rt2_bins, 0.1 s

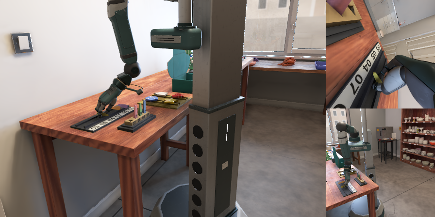R 201 424 23, 45 14 -88, -24 97 3, 8, tips 15 30 124, 15 63 125, 6 44 74. Base. Camera -747 885 384, 72 -62 -32, -66 -75 -3

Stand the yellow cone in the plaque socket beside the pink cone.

0 128 128 128 128 128 128 250 128 129 128 128 126 128 128 128 128 128 128 128
